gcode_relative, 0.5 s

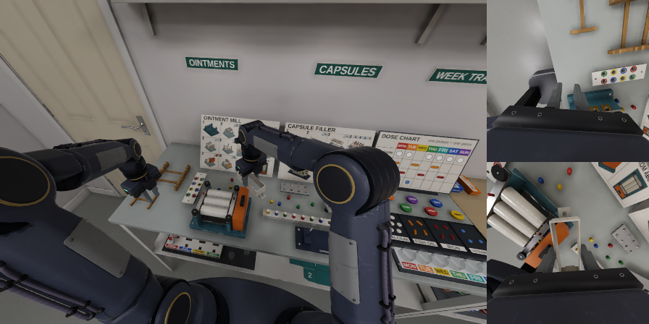R 488 66 190, 0 -1 -100, 75 -66 1, 47. L 352 420 175, 0 0 -100, 97 -26 0, 22. Base. Camera 54 17 707, 71 13 -69, 18 -98 0

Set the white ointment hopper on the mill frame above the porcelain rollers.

T1 G91 G1 X-40.5 Y117.5 Z-10.4 A0.0 B0.3 C37.5 S37.1
T2 G91 G1 X0.0 Y0.4 Z-0.2
